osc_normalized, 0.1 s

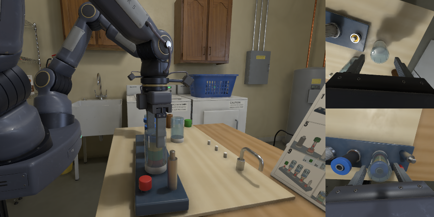R 411 -234 131, 0 0 -100, 7 -100 0, 72. L 473 128 145, 0 -1 -100, -9 100 -1, 78. Base. Camera 315 -646 280, 27 95 -17, 96 -27 0

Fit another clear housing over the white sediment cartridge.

[0.000, 0.000, 0.000, 0.000, 0.000, 0.000, 0.05, 0.000, 0.000, 0.000, 0.000, 0.000, 0.000, -0.42, 0.000, 0.000, 0.000]
